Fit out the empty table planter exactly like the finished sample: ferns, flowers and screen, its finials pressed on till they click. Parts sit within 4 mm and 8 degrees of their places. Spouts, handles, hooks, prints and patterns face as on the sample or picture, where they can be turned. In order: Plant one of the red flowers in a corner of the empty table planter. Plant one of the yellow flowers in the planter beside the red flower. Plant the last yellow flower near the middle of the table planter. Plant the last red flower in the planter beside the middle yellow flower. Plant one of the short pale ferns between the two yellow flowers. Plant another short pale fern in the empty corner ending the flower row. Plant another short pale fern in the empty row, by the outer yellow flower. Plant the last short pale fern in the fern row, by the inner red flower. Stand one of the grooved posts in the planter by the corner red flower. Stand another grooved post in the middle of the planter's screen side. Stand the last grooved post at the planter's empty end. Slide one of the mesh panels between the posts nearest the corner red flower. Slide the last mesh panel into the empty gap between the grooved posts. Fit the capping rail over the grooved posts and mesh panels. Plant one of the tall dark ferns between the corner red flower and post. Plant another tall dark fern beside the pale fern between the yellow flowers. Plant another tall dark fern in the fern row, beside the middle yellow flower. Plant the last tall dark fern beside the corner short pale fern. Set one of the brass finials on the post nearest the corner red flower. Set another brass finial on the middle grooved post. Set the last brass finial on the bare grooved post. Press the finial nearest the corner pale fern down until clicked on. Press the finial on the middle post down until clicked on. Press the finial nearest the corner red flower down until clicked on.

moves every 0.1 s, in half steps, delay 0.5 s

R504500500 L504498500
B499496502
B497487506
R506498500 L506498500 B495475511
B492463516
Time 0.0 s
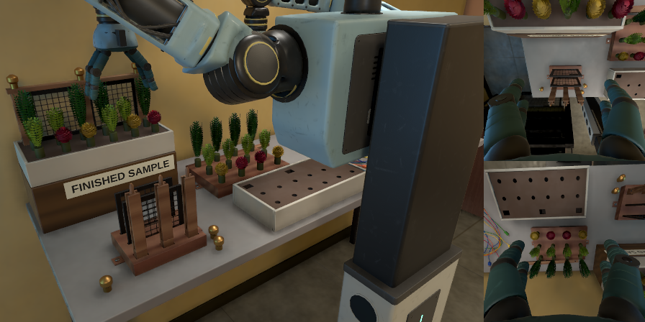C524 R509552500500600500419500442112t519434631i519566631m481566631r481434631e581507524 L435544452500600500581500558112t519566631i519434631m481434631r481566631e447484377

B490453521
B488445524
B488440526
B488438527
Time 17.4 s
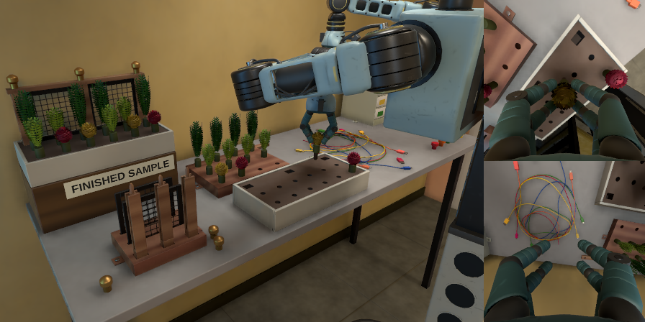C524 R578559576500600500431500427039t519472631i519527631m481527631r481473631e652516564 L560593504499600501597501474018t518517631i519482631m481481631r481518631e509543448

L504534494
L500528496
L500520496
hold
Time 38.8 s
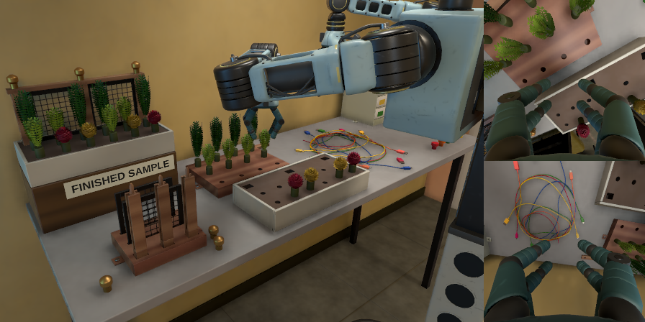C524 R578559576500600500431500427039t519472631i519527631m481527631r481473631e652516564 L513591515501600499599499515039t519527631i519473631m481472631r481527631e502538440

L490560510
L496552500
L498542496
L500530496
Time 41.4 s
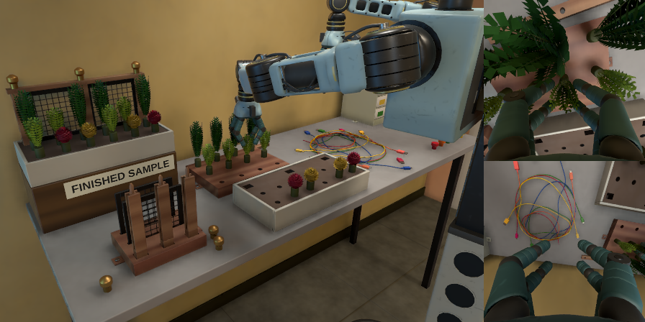C524 R578559576500600500431500427039t519472631i519527631m481527631r481473631e652516564 L505606533500600500593500537026t518520632i519478631m481479631r481520631e516541458

L534438464
L561444441
L584456422
L600470407t500496499r500496499
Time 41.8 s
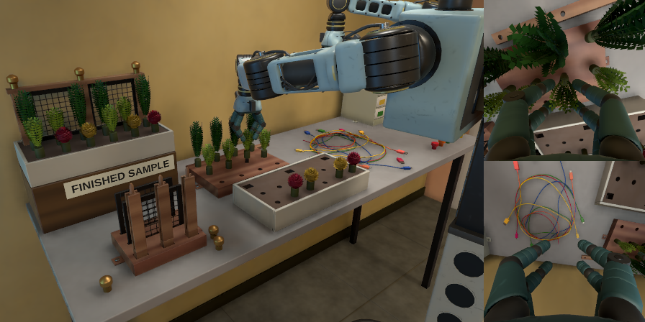C524 R578559576500600500431500427039t519472631i519527631m481527631r481473631e652516564 L505600533500600500593500537023t519518631i519479631m481480630r481519630e515538457

L607480401m500504499
L609486399
L609486399i500506499
L609486399e488520465
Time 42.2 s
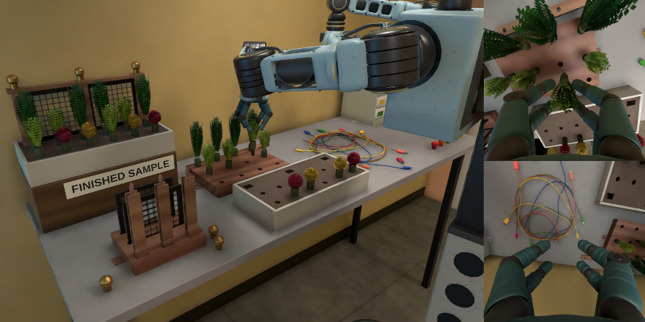C524 R578559576500600500431500427039t519472631i519527631m481527631r481473631e652516564 L513590526499600501593500537022t519518631i519480631m481480630r481519630e507536449

L609488399
L609490401
L606494403
L594502414
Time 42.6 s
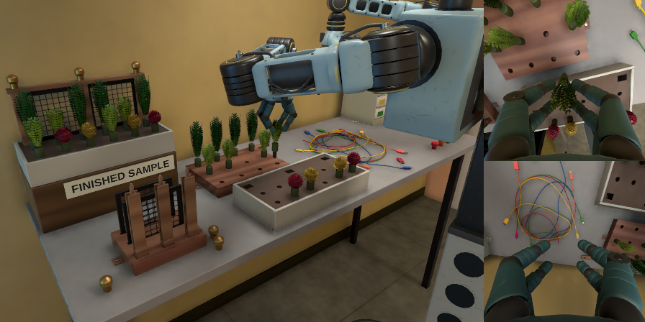C524 R578559576500600500431500427039t519472631i519527631m481527631r481473631e652516564 L530587511499600501593500537021t519517631i519480631m481480630r481518630e502538439

L577512428
L554522449
L535528468
L517524483
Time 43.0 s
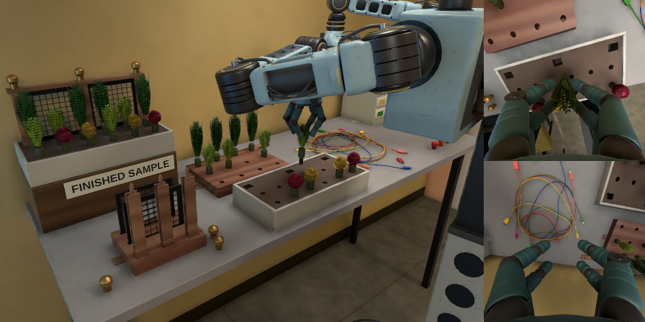C524 R578559576500600500431500427039t519472631i519527631m481527631r481473631e652516564 L548586495499600501593500537021t519517631i519481631m481481630r481518630e501541435

L508520492
L504512496
hold
hold
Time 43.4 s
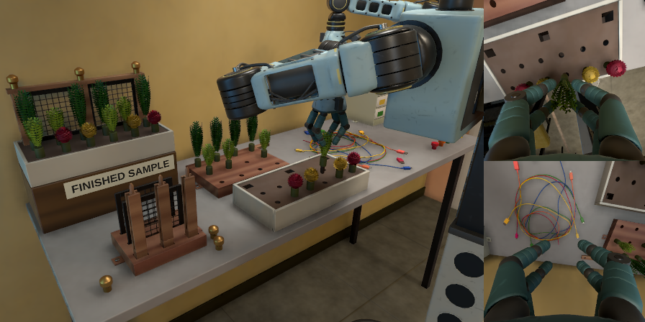C524 R578559576500600500431500427039t519472631i519527631m481527631r481473631e652516564 L558588485499600501593500537020t519517631i519481631m481481630r481518630e502544435

hold
hold
L500506498500498500500
L498512498
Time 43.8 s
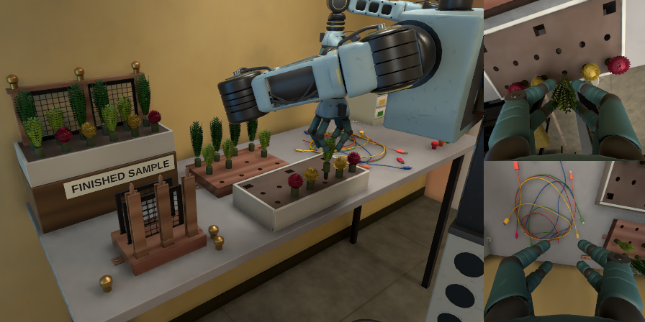C524 R578559576500600500431500427039t519472631i519527631m481527631r481473631e652516564 L559591485500600500593500537020t519517631i519481631m481481630r481518630e502545435

L498522498
L500526498
L500530498
L500530498
L500528496
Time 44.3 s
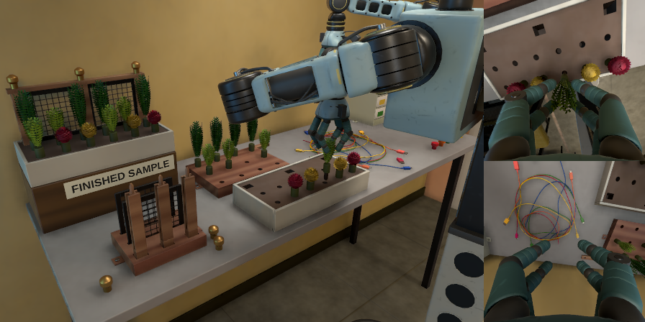C524 R578559576500600500431500427039t519472631i519527631m481527631r481473631e652516564 L559592485500600500593500538020t519517631i519481631m481481630r481518630e502546435

L500526496
hold
L500510498
L500502498
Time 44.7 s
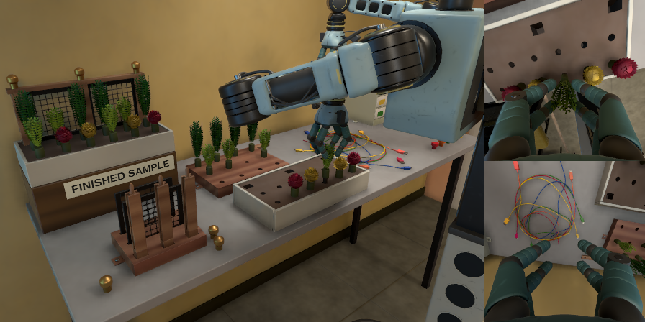C524 R578559576500600500431500427039t519472631i519527631m481527631r481473631e652516564 L559597485500600500593500538020t519517631i519481631m481481630r481518630e503547434

hold
hold
Lt500499500i500502500m500502500r500498500
Lt500501500i500499500m500499500r500500499
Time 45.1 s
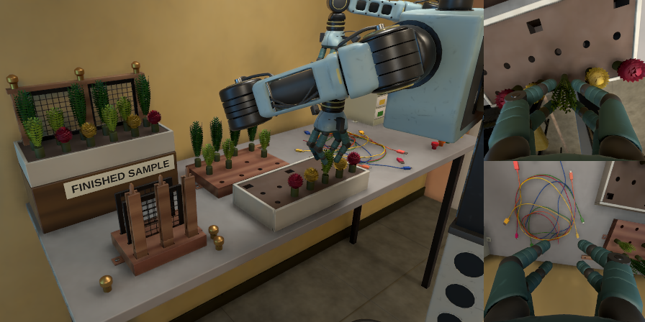C524 R578559576500600500431500427039t519472631i519527631m481527631r481473631e652516564 L559600485500600500593500538020t519517631i519481631m481481630r481518630e503549433

Lt500502500i500498500m500498500r500502500
Lt500504500i500496500m500496500r500504500
Lt500509500i500492500m500491500r500509501
hold
Li500495500m500495500
hold
L500490498
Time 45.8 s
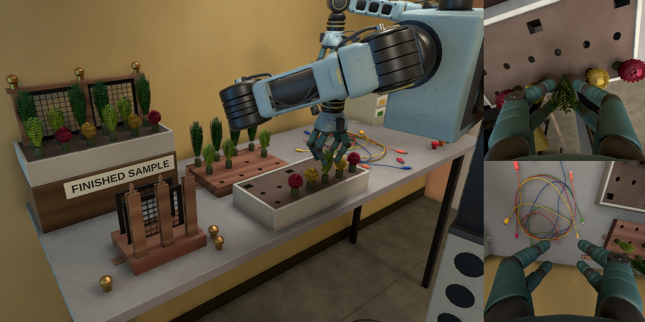C524 R578559576500600500431500427039t519472631i519527631m481527631r481473631e652516564 L559600485500600500593500538024t519519631i519479631m481479630r481520630e503549433

L500476498
L500460498
L502448498
L490442500
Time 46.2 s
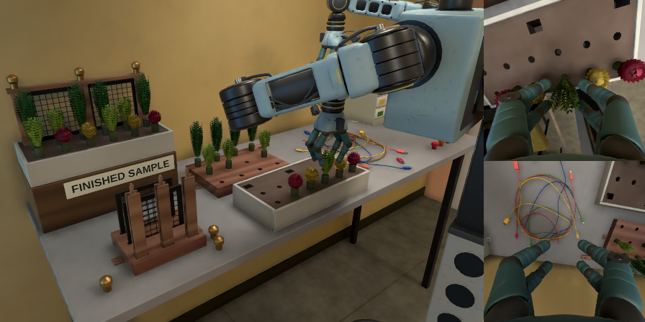C524 R578559576500600500431500427039t519472631i519527631m481527631r481473631e652516564 L559600485500600500593500538038t519527631i519473631m481472631r481527631e503549433

L470442505
L441452515
L409468526
L385484531
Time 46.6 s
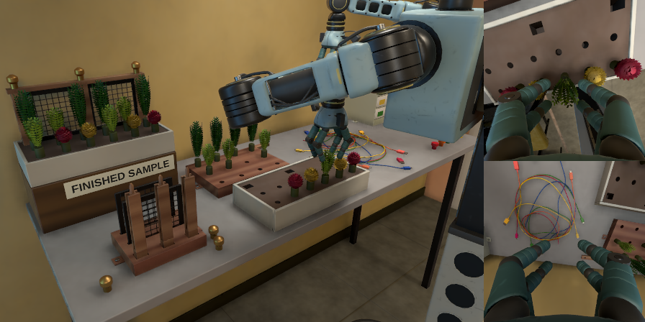C524 R578559576500600500431500427039t519472631i519527631m481527631r481473631e652516564 L559595485500600500593500538039t519527631i519472631m481472631r481527631e503547434

L374496536
L370502536
L370506538
L368506538
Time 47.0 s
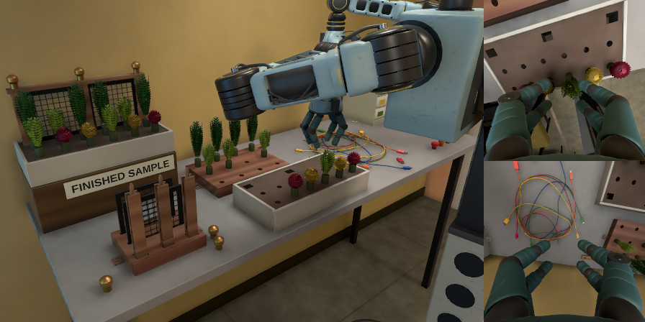C524 R578559576500600500431500427039t519472631i519527631m481527631r481473631e652516564 L551587487500600500593500538039t519527631i519472631m481472631r481527631e500542431

L368506538
L368506538502502502500
L368506538
L368508538
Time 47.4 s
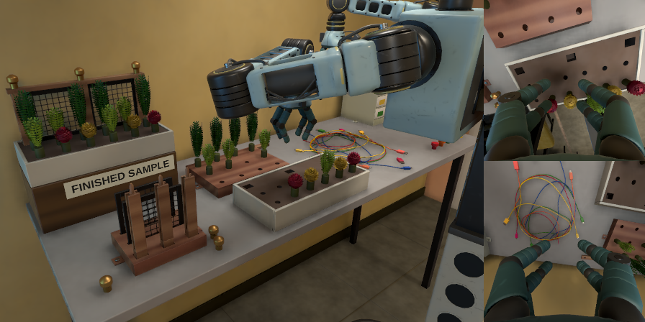C524 R578559576500600500431500427039t519472631i519527631m481527631r481473631e652516564 L530587494501600499593500538039t519527631i519472631m481472631r481527631e497539425

L368508538
L370512538
L374518536
L391530531
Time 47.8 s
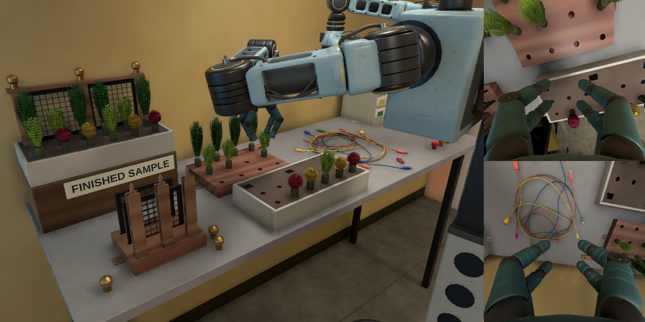C524 R578559576500600500431500427039t519472631i519527631m481527631r481473631e652516564 L508588501501600499593499537039t519527631i519472631m481472631r481527631e497537425

L417546524
L447556515
L472562505
L490556500
